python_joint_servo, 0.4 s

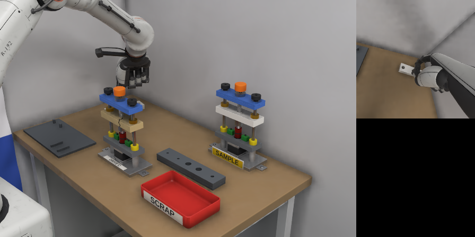R joints -15 48 74 30 41 -79, 752 295 76, -2 -1 -100, 58 82 -2, 0, tips 46 111 134, 41 156 172, 7 57 91, -14 53 83, -31 53 78. Torso joints 531. Base. Camera -166 -754 651, 67 61 -42, 66 -75 -1
arm.servo_j([-0.270, 0.845, 1.289, 0.518, 0.720, -1.371])
arm.gripper.move(0.000)
arm.move_thumb(0.046, 0.111, 0.134)
arm.move_index(0.041, 0.156, 0.172)
arm.move_middle(0.007, 0.057, 0.091)
arm.move_ring(-0.014, 0.053, 0.083)
arm.move_little(-0.031, 0.053, 0.078)
torso.move(0.531)
base.move(0.000, 0.000, 0.000)

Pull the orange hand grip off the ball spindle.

arm.servo_j([-0.303, 0.934, 1.181, 0.520, 0.697, -1.330])
arm.move_ring(-0.015, 0.054, 0.084)
arm.move_little(-0.030, 0.053, 0.078)
